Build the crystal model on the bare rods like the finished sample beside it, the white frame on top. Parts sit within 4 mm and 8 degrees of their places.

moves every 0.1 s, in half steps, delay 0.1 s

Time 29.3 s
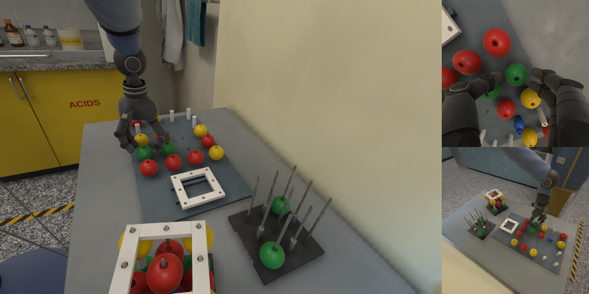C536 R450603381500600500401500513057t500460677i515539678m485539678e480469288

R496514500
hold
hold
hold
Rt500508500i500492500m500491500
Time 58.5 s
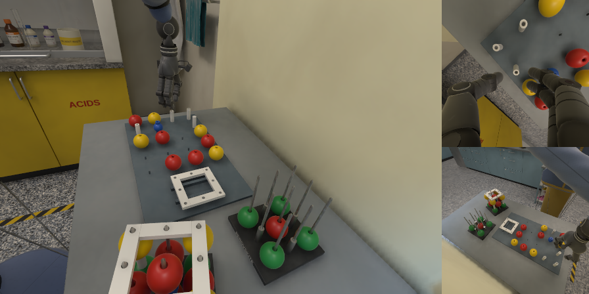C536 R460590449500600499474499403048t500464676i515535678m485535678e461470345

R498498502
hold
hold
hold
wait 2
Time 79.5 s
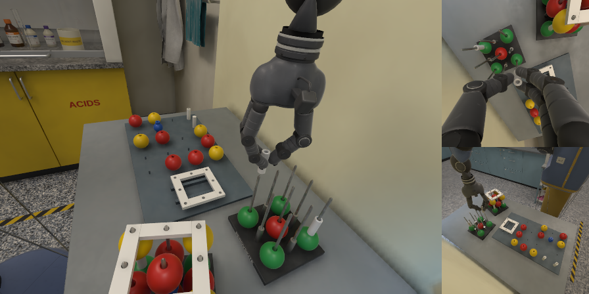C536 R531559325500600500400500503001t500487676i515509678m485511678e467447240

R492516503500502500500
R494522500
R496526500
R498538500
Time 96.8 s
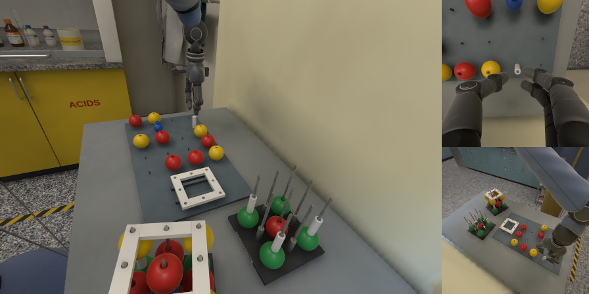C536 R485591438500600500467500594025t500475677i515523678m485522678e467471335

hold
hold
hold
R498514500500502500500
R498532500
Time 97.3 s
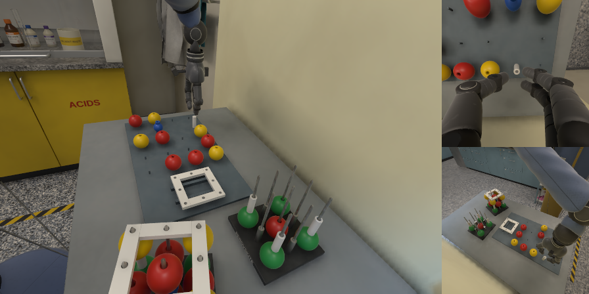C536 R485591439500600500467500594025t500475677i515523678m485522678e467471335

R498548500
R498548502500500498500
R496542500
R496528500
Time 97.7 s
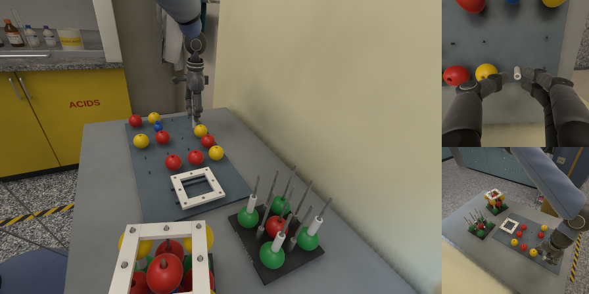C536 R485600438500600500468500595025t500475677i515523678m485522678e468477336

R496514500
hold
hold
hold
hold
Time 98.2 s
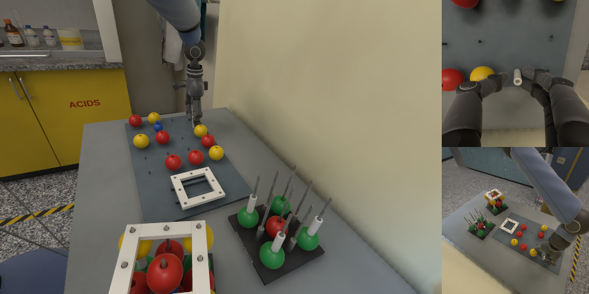C536 R485604438500600500468500595025t500475677i515523678m485522678e469480336

R498498502
hold
R496498502
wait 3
Rt500505500i500495500m500495500
hold
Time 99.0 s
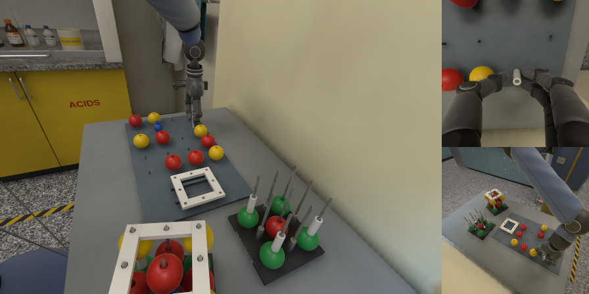C536 R485604439500600500468500595025t500475677i515523678m485522678e468480336

Rt500505500i500495500
Rt500505500i500495500m500495500
Rt500505500i500495500m500495500
Rt500505500i500495500m500495500
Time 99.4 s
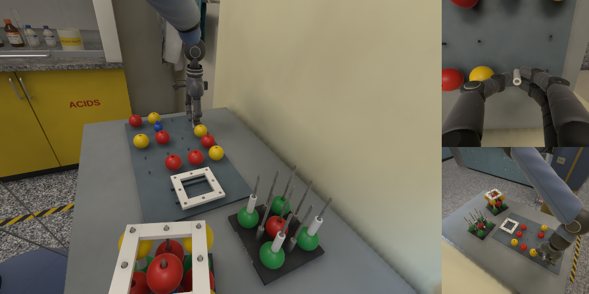C536 R485604439500600500468500595011t500482677i515516678m485516678e468480336

Rt500505500i500495500m500495500
Rt500505500i500495500m500495500
Rt500500499i500494500m500499500
Rt500502499i500499499m500499499
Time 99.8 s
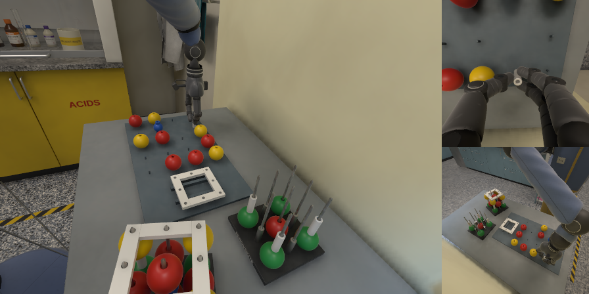C536 R485604439500600500468500595003t500487677i515512679m485512679e468480336

Rt500505497i500498498m500496498
Rt500507498
R498486500t500505498i500498499m500497499e495492508
R498468500t500504499
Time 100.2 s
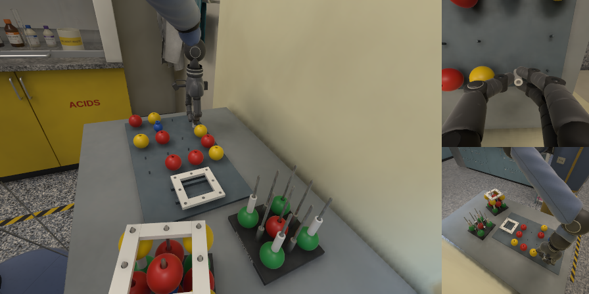C536 R485604439500600500468500595001t500488676i515511678m485512678e468480336

R502440494
R512416477500502500500
R532412449500506500500
R552432418500508500500i500497499e520460426
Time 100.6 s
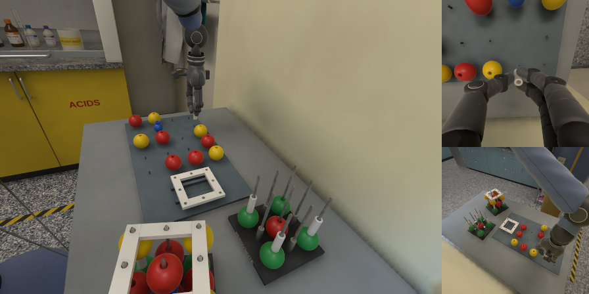C536 R487590436501600500469500595001t500488677i515511678m485512678e468472333

R568452396498510502500t500505498m500496498e525470410
R573462388498512502500e525478408
R571466388498512500500e523484408
R569466388498512500500e519486408
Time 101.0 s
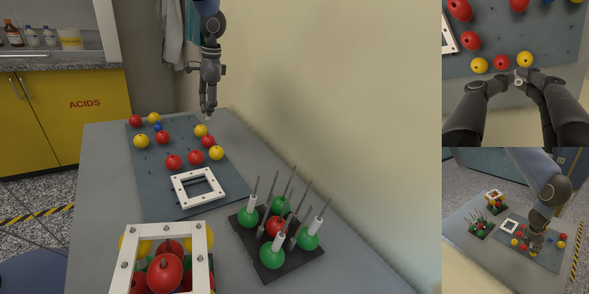C536 R501581414500600500476500597001t500488676i515511678m485512678e473464314

R572464390500512500500e513482411
R570466390500510500500e500462424
R572466390498510500500e495458430
R572462390498512500500e497470430
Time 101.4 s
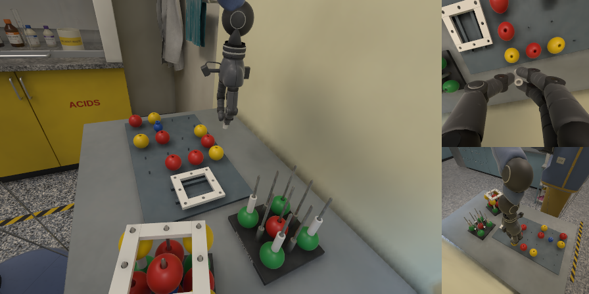C536 R517574390500600501484499599001t500488676i515511678m485512678e476458294

R572466390498512500500e501488430
R571468388498512500500e501494432
R571466388500512500500e499494436
R571466388500510500500e497494442
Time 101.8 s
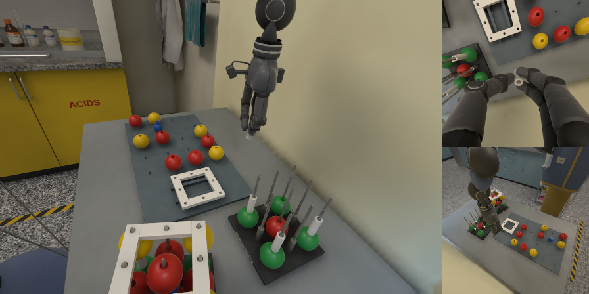C536 R532567366500600500493500600001t500488676i515511678m485512678e475453278

R570466390498510498500
R568464394498512498500
R557470409498510498500
R543478432498506500500
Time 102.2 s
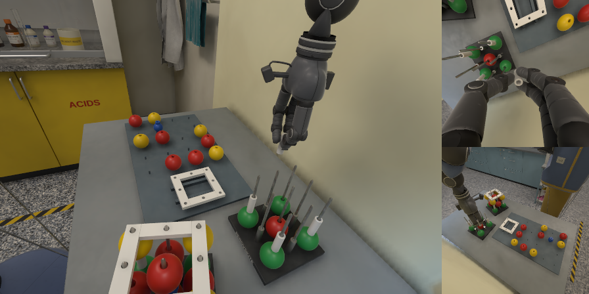C536 R548561343500600501501499600001t500488676i515511678m485512678e474451264

R525486460498504500500e500502498
R511492483e498500502
R502494496
R498494500
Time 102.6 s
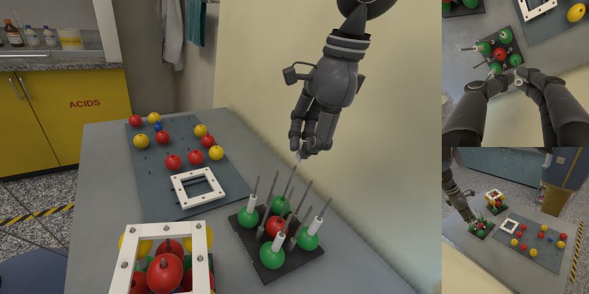C536 R553559335500600500503500600001t500488676i515511678m485512678e473451261

hold
hold
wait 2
R496506498502502498500
R496516496504502498500
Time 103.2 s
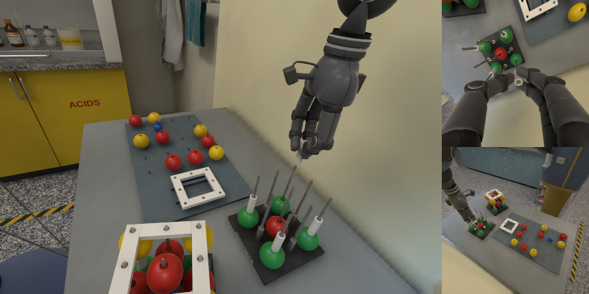C536 R553559335500600500503500600001t500488676i515511678m485512678e473450261

R498522494504502498500
R498526500
R496538502
R496554502
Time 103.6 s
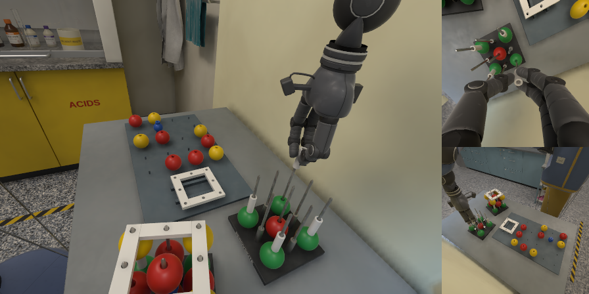C536 R553564334501600502504498600001t500488676i515510678m485512678e474453258

R498568500e514540501
R496574498
R496576500
R498572500
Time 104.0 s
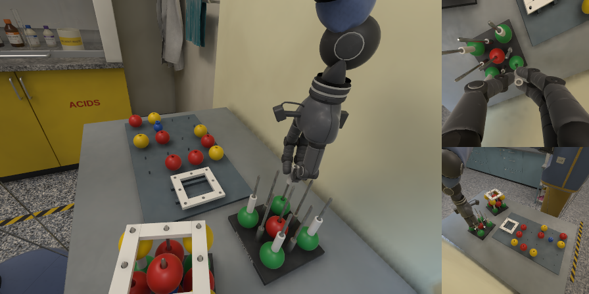C536 R553578334501600502504498600001t500488676i515510678m485512678e476460257

R498556500
R498536500
R496516500
hold
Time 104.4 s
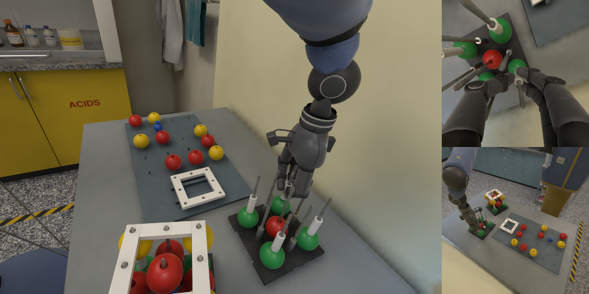C536 R553590334501600502504498600001t500488676i515511678m485512678e479468257

Rt500503499m500496499
Rt500504499
Rt500503499m500497499
R498496500t500501500i500499500m500499500
Rt500499500i500501500m500501500
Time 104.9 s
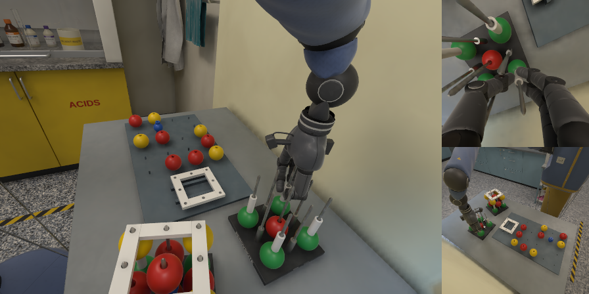C536 R553591334501600502504498600001t500488677i515511678m485513678e479469257

R498494500t500498500i500502500m500502500
R498490500t500496500i500503500m500503500
R498468502t500495500i500504500m500504500e497486508
R496440502t500488500i500513500m500513500e492470507
R496408502t500481500i500522499m500523499e487454507
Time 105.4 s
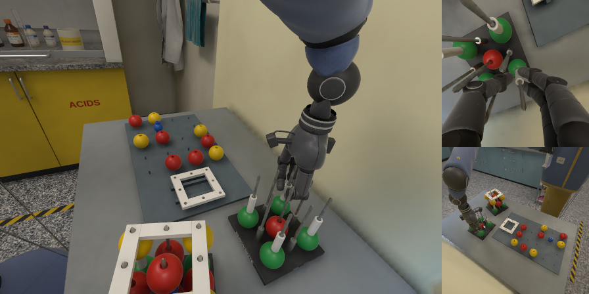C536 R553589334501600502504498600008t500484677i515514678m485516678e478467257

R490392505t500478500i500526499m500523500
R464404527i500516500m500514500
R432432552i500506500m500505500
R407474571498502502500
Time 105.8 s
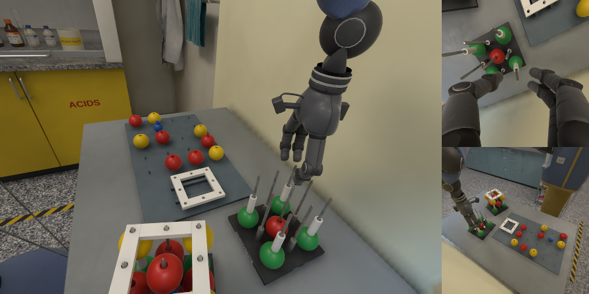C536 R550569336502600502504497600054t500462677i515539678m485538678e474456256

R394504581e502498522
R390524583498502502500e506506528
R390524583500504500500e508510531
R388524583e509514537
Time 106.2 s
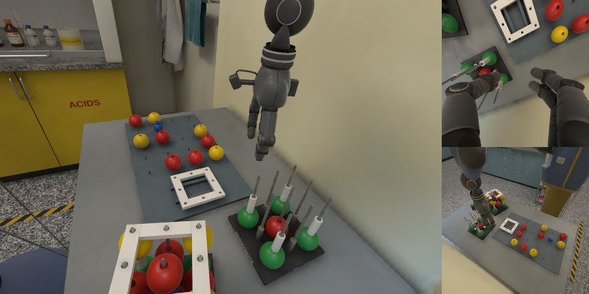C536 R532568350501600501505498600057t500459677i515539678m485539678e474453259

R388522583500502502500e509516543
R388522583500502502500e510516551
R390524583500504502500e509516558
R390524583e507516564
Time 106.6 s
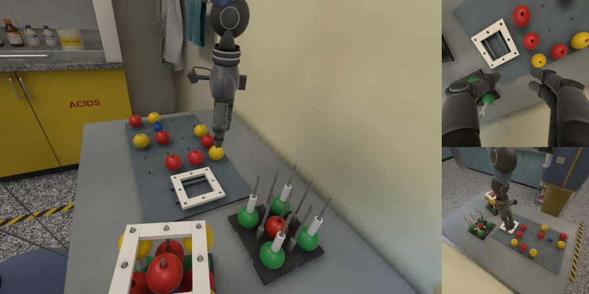C536 R507574369502600501508499600057t500459677i515539678m485539678e475455268

R388522585500502502500e506518570
R388522583500502502500e504518574
R388524583500502502500e502520578
R390522583500502502500e499520586
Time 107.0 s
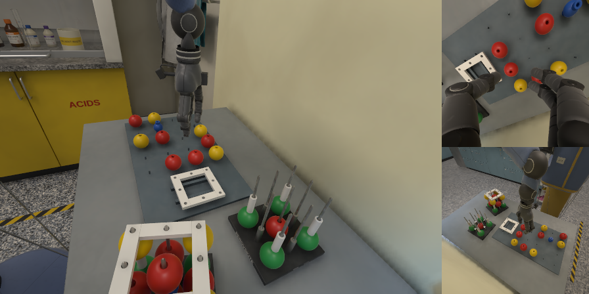C536 R484579387501600500510500599057t500459677i515539678m485539678e476457284

R390524583500504502500e495522591
R390524583
R390522581500502500500
R388522583500502500500e482526602
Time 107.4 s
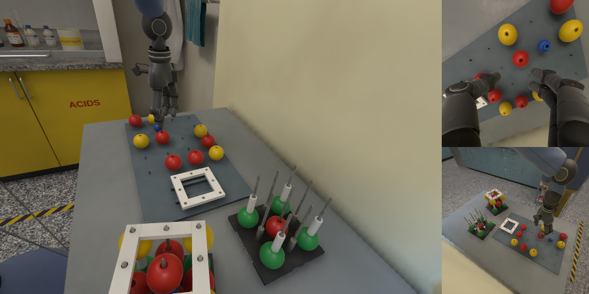C536 R461585404500600500512500599057t500459677i515539678m485539678e475461303

R388524583e476524602
R392522581502502500500e472526601
R400522574500504500500e471526593
R420516558e476524574
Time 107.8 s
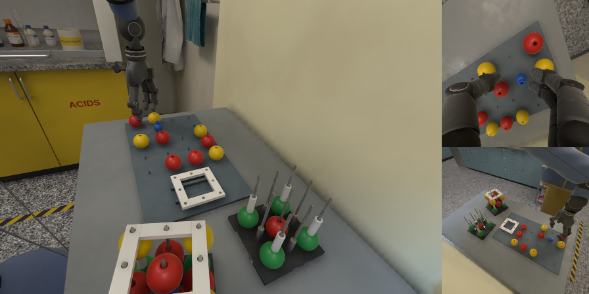C536 R438590421501600500514500599057t500459677i515539678m485539678e469465325

R445510542e482518550
R470504522e492510523
R485502509
R494498502
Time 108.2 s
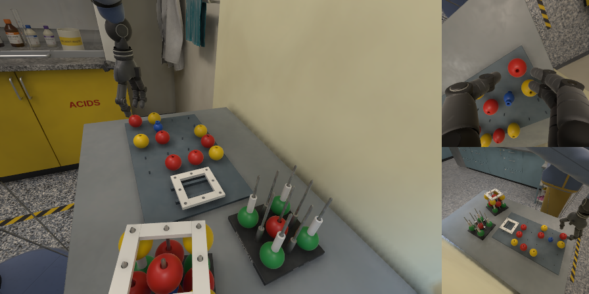C536 R426592431501600499515501599057t500459677i515539678m485539678e465468338

hold
hold
hold
hold
R498516502
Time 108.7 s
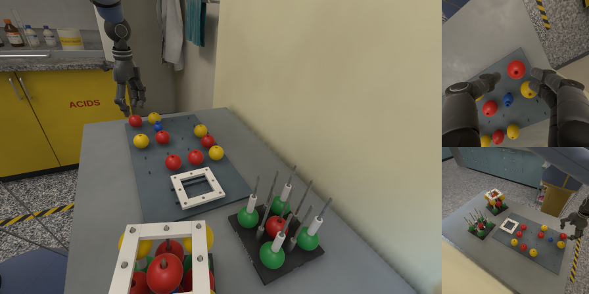C536 R425593431500600500515500599057t500459677i515539678m485539678e465468338

R498534502502502500500
R498548500
R500548500
R498540500500500500500e503528508
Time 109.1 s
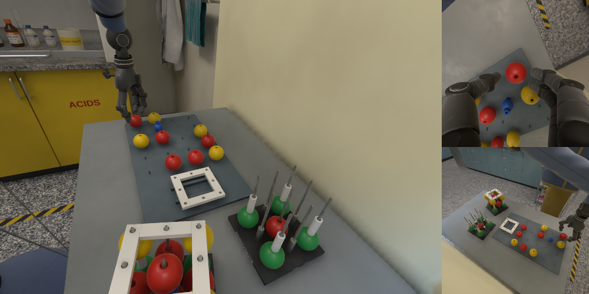C536 R425600431500600500516500599057t500459677i515539678m485539678e466473339

R498528502e501520508
R496514502e500510504
hold
hold
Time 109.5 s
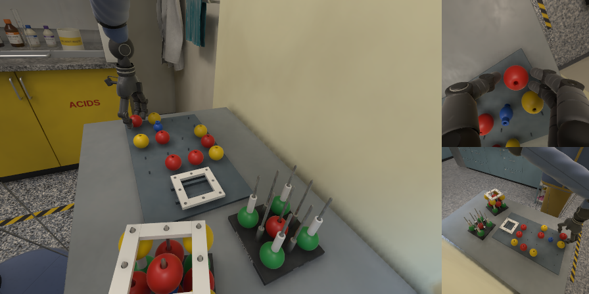C536 R425606431500600500516500599057t500459677i515539678m485539678e466477340

hold
Rt500504500i500496500m500496500
R498498500t500512500i500489500m500488500
Rt500512500i500489500m500488500
Rt500503499i500494500m500494500
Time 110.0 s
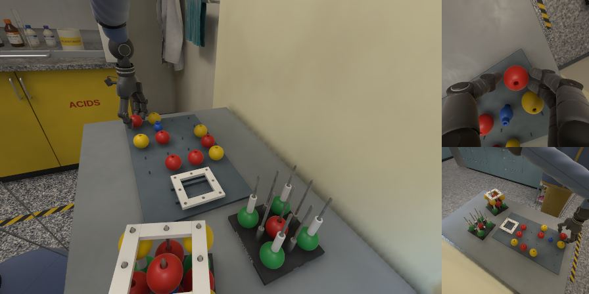C536 R425606431500600500516500599049t500464677i515535678m485535678e466477340

Rt500502498i500501499m500500499
Rt500507497i500498499m500497498
R498494500t500511497i500496499m500495498
R498476500t500509498
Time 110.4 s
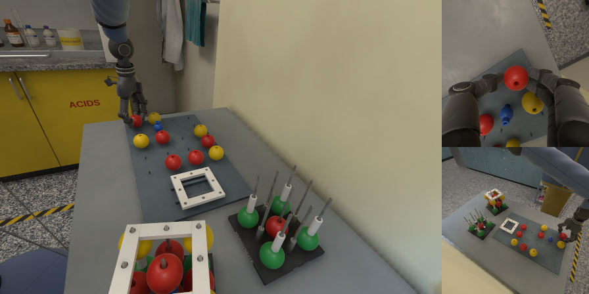C536 R425606431500600500516500599044t500466676i515533678m485532678e466477340

R500454498t500509498i500493498m500492498
R513428489500502500500
R532412473500504500500e510446449
R562422447500506500500i500493499e520450424
